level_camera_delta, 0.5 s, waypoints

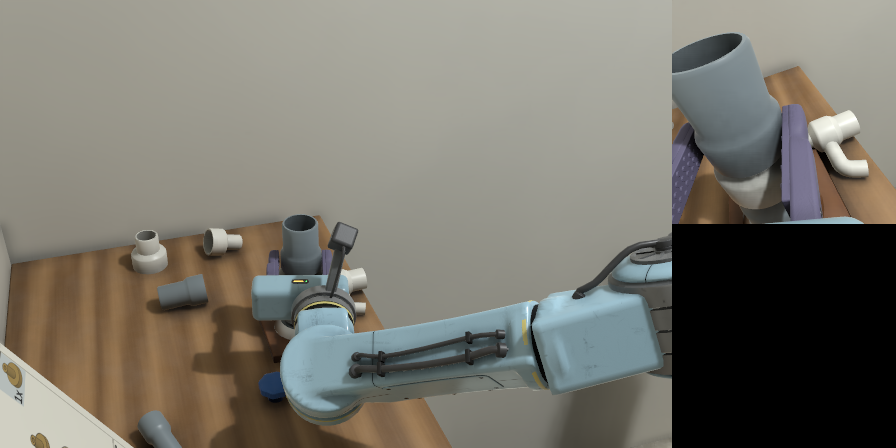R -18 515 759, -4 -2 100, 100 2 4, 50. Base. Camera 625, 0 52 85, 100 0 0

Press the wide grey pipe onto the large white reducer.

R504492484495502505509 B500500500
